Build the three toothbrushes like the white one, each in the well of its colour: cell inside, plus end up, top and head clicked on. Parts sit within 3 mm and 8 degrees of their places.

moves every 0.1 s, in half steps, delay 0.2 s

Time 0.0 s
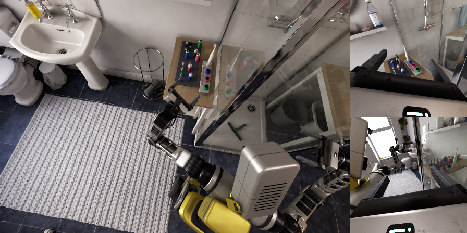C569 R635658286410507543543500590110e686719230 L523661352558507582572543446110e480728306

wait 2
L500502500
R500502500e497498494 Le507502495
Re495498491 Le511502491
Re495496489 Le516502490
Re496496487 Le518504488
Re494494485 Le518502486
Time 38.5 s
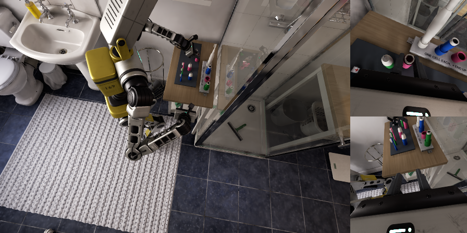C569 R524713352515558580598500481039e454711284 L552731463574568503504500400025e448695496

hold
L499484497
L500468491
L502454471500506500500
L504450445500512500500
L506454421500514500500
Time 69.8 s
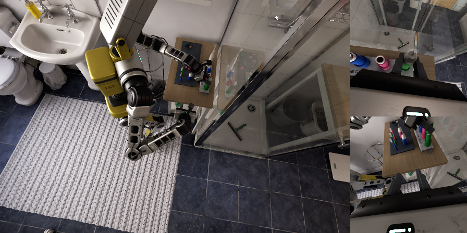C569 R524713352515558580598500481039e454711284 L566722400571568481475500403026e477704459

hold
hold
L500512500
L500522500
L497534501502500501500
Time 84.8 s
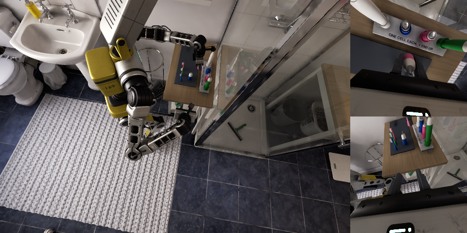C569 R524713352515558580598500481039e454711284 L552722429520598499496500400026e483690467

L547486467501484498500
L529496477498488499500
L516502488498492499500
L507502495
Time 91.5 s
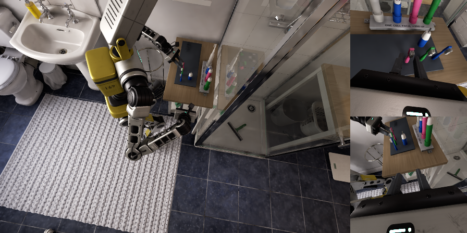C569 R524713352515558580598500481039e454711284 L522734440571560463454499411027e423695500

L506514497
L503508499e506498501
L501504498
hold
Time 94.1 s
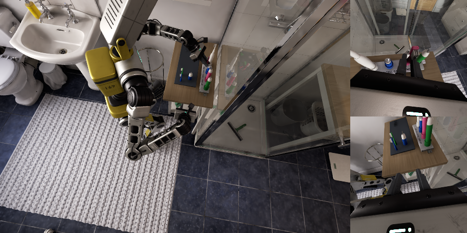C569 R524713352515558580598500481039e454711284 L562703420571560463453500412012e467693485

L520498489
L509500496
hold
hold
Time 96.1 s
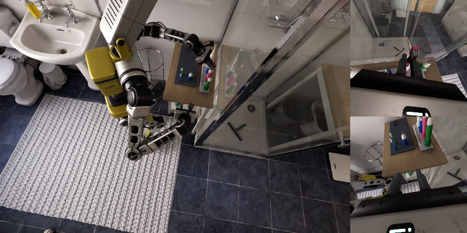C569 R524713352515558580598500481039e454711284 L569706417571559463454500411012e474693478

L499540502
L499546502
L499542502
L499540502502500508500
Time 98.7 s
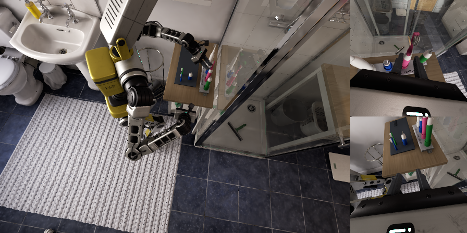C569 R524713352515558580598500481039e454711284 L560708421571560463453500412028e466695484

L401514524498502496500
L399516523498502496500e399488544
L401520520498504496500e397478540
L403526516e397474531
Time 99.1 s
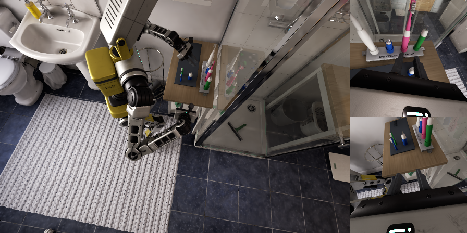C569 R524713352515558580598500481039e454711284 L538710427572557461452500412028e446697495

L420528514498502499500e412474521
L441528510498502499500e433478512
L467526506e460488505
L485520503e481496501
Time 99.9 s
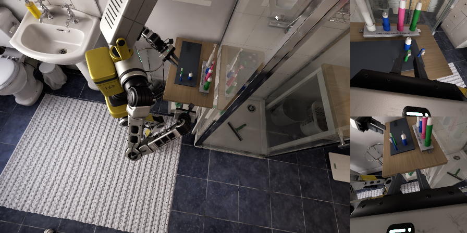C569 R524713352515558580598500481039e454711284 L513719432573554458450500413028e418690502

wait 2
L510522494
L523544488
L528556484
L528558484
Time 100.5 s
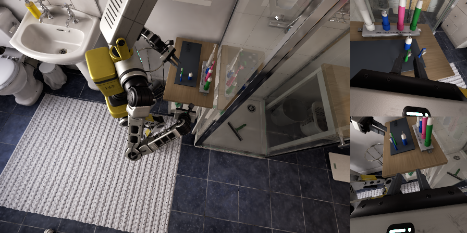C569 R524713352515558580598500481039e454711284 L515723431573554458450500413028e419692502

L525552484
L523544488
L517534491
L511524493
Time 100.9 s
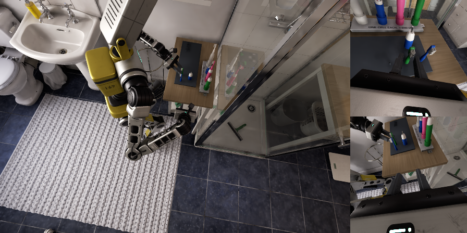C569 R524713352515558580598500481039e454711284 L521734428573554458450500413028e423701496

L506514497
L503508499
hold
hold
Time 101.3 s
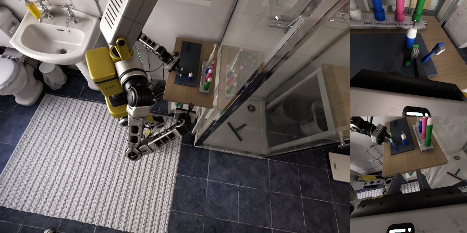C569 R524713352515558580598500481039e454711284 L523739427573554458450500413028e425705493

L500498500500500500473
hold
hold
hold
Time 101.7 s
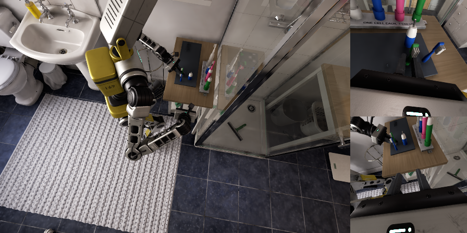C569 R524713352515558580598500481039e454711284 L523739426573554458450500413012e425705493

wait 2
L500486500
L500470500e507486511
L503450499
L508434493
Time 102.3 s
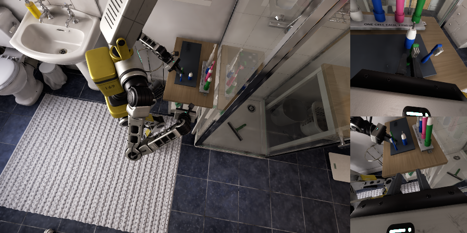C569 R524713352515558580598500481039e454711284 L523737426573554458450500413012e425704493

L522426485
L539426476
L550432469
L559438462e587500476
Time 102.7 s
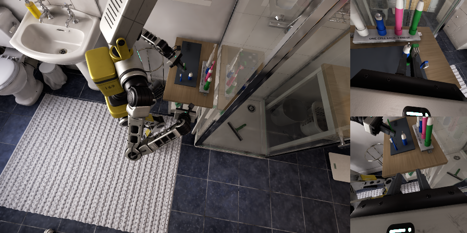C569 R524713352515558580598500481039e454711284 L526723424573555458450500413012e431702495

L565446459
L568454458
L569460456
L571462456
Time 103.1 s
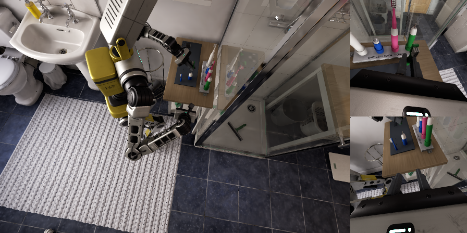C569 R524713352515558580598500481039e454711284 L540710416572555458450500413012e450702489

L572468454
L572474454
L562480460499500497500
L549488470
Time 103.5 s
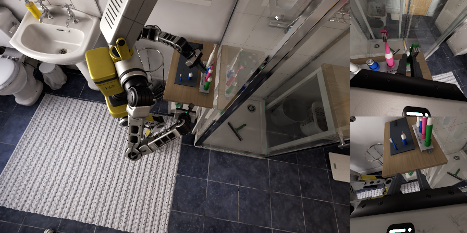C569 R524713352515558580598500481039e454711284 L556702406572555458450500413012e468699479

L532498481
L518502489
L507502495
hold
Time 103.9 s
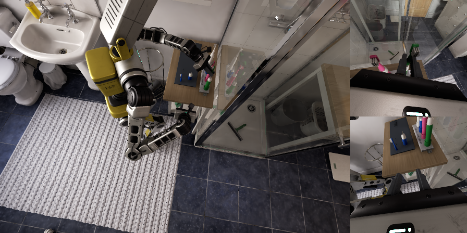C569 R524713352515558580598500481039e454711284 L565700400573554458450500413012e477696470

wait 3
L499506502
L499514502
L499516502
L500516500
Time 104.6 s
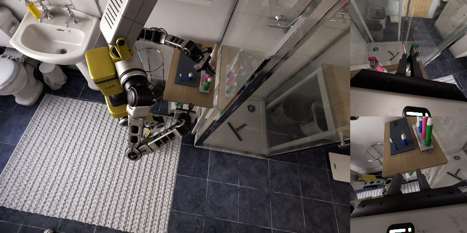C569 R524713352515558580598500481039e454711284 L566701399573554458450500413012e477697470

L500514500
L500512500
L500508500
hold
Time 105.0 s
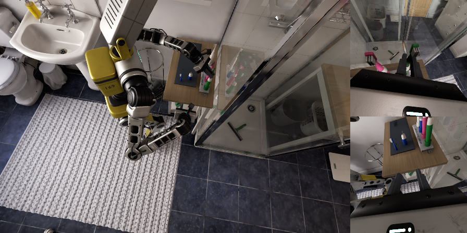C569 R524713352515558580598500481039e454711284 L566704400573554458450500413012e476698470

hold
L500516500
L500524500
L499532502
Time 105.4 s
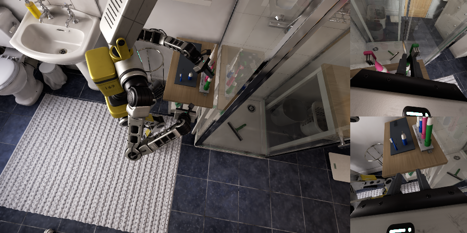C569 R524713352515558580598500481039e454711284 L566705400573553458450500413012e476699470

L499536502
L499542502
L501550503
L500550504504500509500
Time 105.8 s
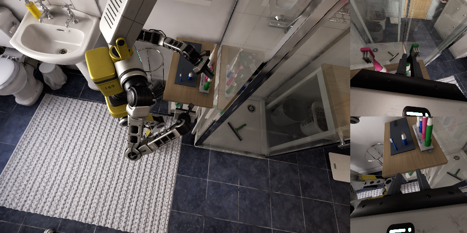C569 R524712352515558580598500481039e454711284 L566706399574551457450500414012e474700470

L500546504
L501526503
L501510503
L501496503
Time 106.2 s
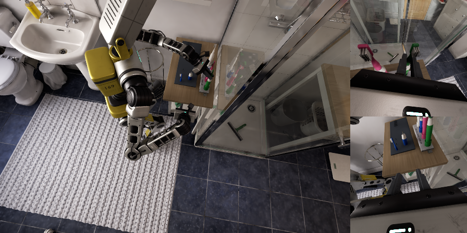C569 R523713352515558580598500481039e454711284 L566707399575550456449501414012e474701470

L502486501
L500484500
hold
hold
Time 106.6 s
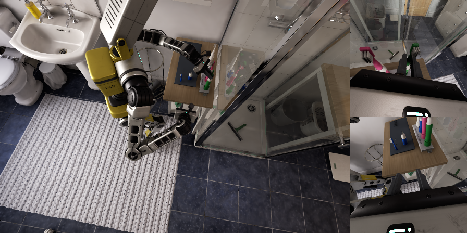C569 R524713352515558580598500481039e454711284 L566707400573554457449500414012e475699470

hold
L500508500
L500516500
hold
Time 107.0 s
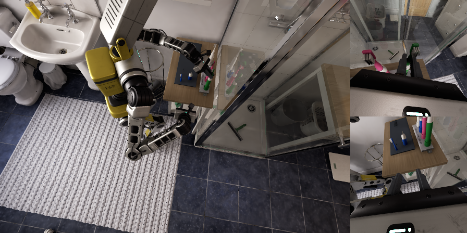C569 R524713352515558580598500481039e454711284 L566706400573554457449500414012e476699470

L500502500500500500516
hold
hold
hold
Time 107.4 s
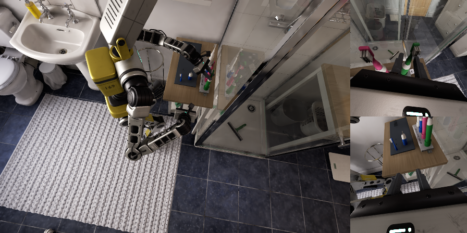C569 R524713352515558580598500481039e454711284 L566708400573554457449500414028e475700469

L499500502
L482500511
L461500524500500500503e473502535
L438502540500506500500
L422506552501512503504
L418512559502518504500
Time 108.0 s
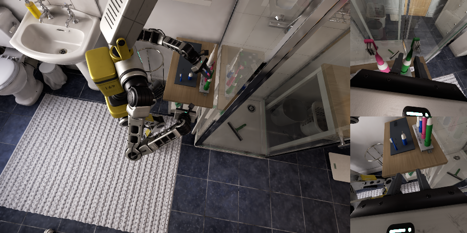C569 R524713352515558580598500481039e454711284 L562707402573554458450500414031e472700473

L419518562502522504505
L422524564502524504500
L428530562502524504503
L442532552501522503500
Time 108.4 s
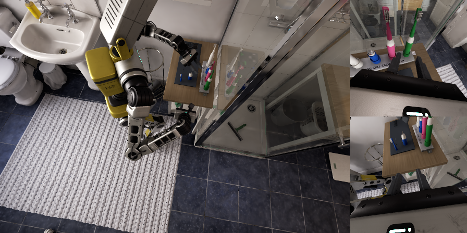C569 R524713352515558580598500481039e454711284 L544710415566556450439500420040e456698489

L458534538501516503500
L476530521502510501500
L490522510500506500500
L496512502
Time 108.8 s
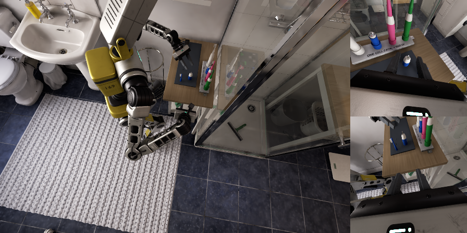C569 R524713352515558580598500481039e454711284 L531717426557558441428500431043e441692499

L500504500
hold
hold
hold
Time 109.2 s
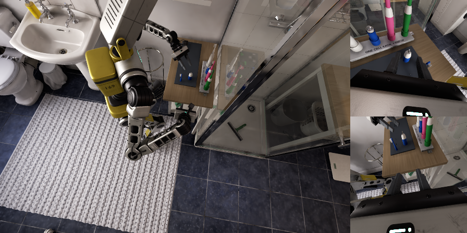C569 R524713352515558580598500481039e454711284 L530720427555558440426500433043e439692500

L508520491
L517542482
L520554477
L520556477502502501500
L519554479
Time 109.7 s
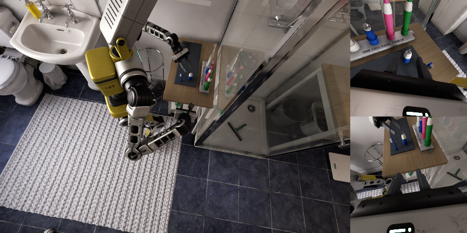C569 R524713352515558580598500481039e454711284 L532724425555558440426500432043e441695498

L517546482
L512534486
L508522491
L506514494
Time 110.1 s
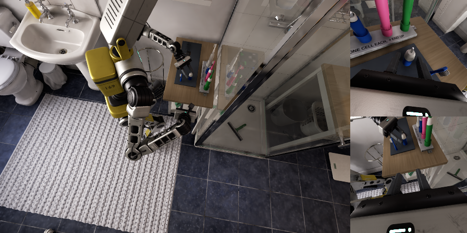C569 R524713352515558580598500481039e454711284 L536736420554558440426500433043e445701492

L504508498
hold
hold
L500500500500500500460
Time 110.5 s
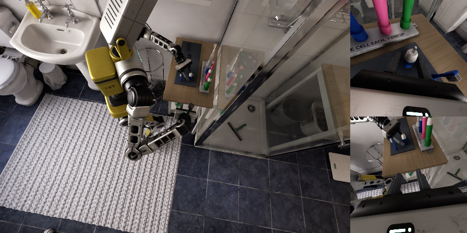C569 R524713352515558580598500481039e454711284 L537739419554558440426500433043e446702490

L500500500500500500460
L500500500500500500463
hold
hold
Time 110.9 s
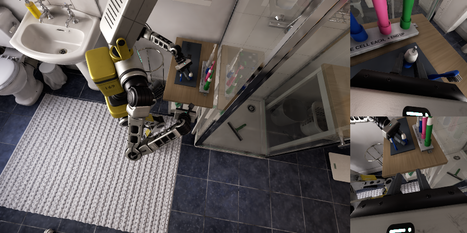C569 R524713352515558580598500481039e454711284 L537739419554558440426500433026e446703490

hold
L502486501
L505472503500498500500
L518456508500490500500
L533448514500482500500
L548444521500474500500
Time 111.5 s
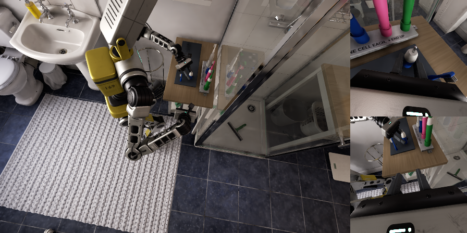C569 R524713352515558580598500481039e454711284 L538736419555558440426500433026e447702491

L563446527500470500500e534494489
L568452530500468500500e540494486
L572458532501468498500e541496480
L573462533501468498500e543496474
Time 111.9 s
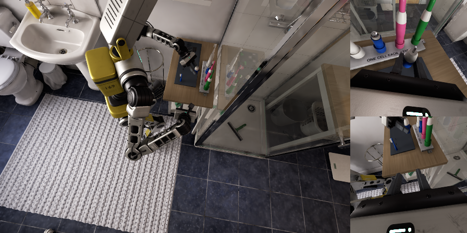C569 R524713352515558580598500481039e454711284 L548725424564559451439500421026e452700490

L572466532500468500500e544494472
L562476529500472500500
L549486523500478500500
L532496516500486500500
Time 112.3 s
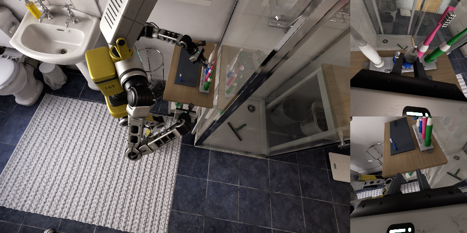C569 R524713352515558580598500481039e454711284 L564716431574559468460500408026e462699484

L518502508501492498500
L508502502
hold
hold
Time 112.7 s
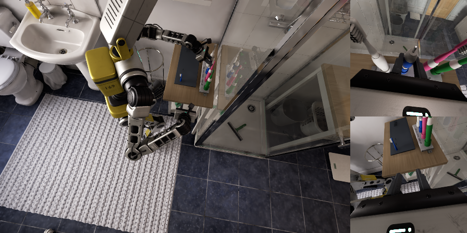C569 R524713352515558580598500481039e454711284 L572715434578559477471500404026e467698480

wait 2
L499518502
L499534502
L499532502
L498520499
